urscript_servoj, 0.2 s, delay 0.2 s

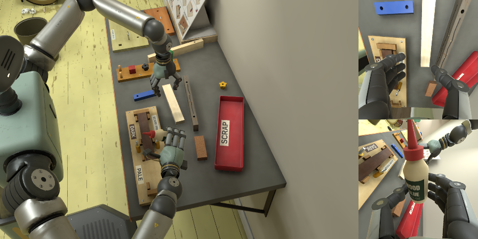R joints 39 67 -52 126 -20 14 91, 494 -60 204, 30 94 -19, 46 3 89, 36, tips 0 -28 145, 23 25 146, 0 26 146, -23 26 146. L joints 123 34 -125 97 -71 25 -37, 560 231 155, 0 0 -100, 99 -11 0, 55, tips 0 37 145, 23 -36 147, 0 -36 147, -23 -36 147. Torso joints 726. Base. Camera 340 -758 1132, 17 63 -76, 95 -31 -5
servoj([0.6880, 1.1665, -0.9062, 2.1918, -0.3465, 0.2450, 1.5829]) # right
rq_move(182) # right
set_thumb([0.000, -0.028, 0.145]) # right
set_index([0.023, 0.025, 0.146]) # right
set_middle([0.000, 0.026, 0.146]) # right
set_ring([-0.023, 0.026, 0.146]) # right
servoj([2.1401, 0.5883, -2.1825, 1.6895, -1.2473, 0.4304, -0.6506]) # left
rq_move(143) # left
set_thumb([0.000, 0.037, 0.145]) # left
set_index([0.023, -0.036, 0.147]) # left
set_middle([0.000, -0.036, 0.147]) # left
set_ring([-0.023, -0.036, 0.147]) # left
set_torso([0.726])
set_base([0.000, 0.000, 0.0000])

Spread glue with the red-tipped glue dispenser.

servoj([0.7546, 1.0978, -1.0084, 2.1696, -0.3371, 0.3260, 0.8687]) # right
rq_move(212) # right
set_thumb([0.000, -0.010, 0.139]) # right
set_index([0.023, 0.017, 0.144]) # right
set_middle([0.000, 0.017, 0.144]) # right
set_ring([-0.023, 0.017, 0.144]) # right
servoj([2.1391, 0.5892, -2.1826, 1.6908, -1.2461, 0.4289, -0.6499]) # left
rq_move(141) # left
set_thumb([0.000, 0.038, 0.145]) # left
set_base([0.000, 0.000, -0.0002])
